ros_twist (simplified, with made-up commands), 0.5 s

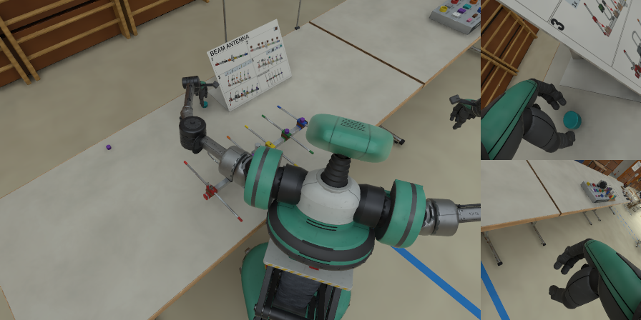R 580 -406 238, 0 -1 -100, 100 -1 0, 27, tips 15 26 124, 24 68 125, 6 68 125, -10 40 66, -22 39 60. L 595 644 42, -1 -2 -100, -97 -26 1, 46, tips 15 -16 125, 24 -77 125, 6 -77 125, -10 -40 66, -21 -39 59. Base. Camera -460 84 1157, 55 20 -81, 31 -95 -2

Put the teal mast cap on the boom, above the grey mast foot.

right_twist: {linear: {x: 0.000, y: 0.000, z: 0.000}, angular: {x: 0.00, y: 0.00, z: 0.00}}
right_gripper: {position: 0.027}
right_thumb: {thumb_x: 0.000, thumb_y: 0.000, thumb_z: 0.000}
right_index: {index_x: 0.000, index_y: 0.000, index_z: 0.000}
right_middle: {middle_x: 0.000, middle_y: 0.000, middle_z: 0.000}
right_ring: {ring_x: 0.000, ring_y: 0.000, ring_z: 0.000}
right_little: {little_x: 0.000, little_y: 0.000, little_z: 0.000}
left_twist: {linear: {x: -0.001, y: -0.001, z: -0.043}, angular: {x: 0.00, y: 0.00, z: 0.00}}
left_gripper: {position: 0.041}
left_thumb: {thumb_x: 0.000, thumb_y: -0.004, thumb_z: 0.000}
left_index: {index_x: -0.001, index_y: 0.004, index_z: 0.000}
left_middle: {middle_x: 0.000, middle_y: 0.004, middle_z: 0.000}
left_ring: {ring_x: 0.000, ring_y: 0.000, ring_z: -0.003}
left_little: {little_x: 0.000, little_y: 0.000, little_z: 0.000}
cmd_vel: {linear: {x: 0.000, y: 0.000}, angular: {z: 0.000}}
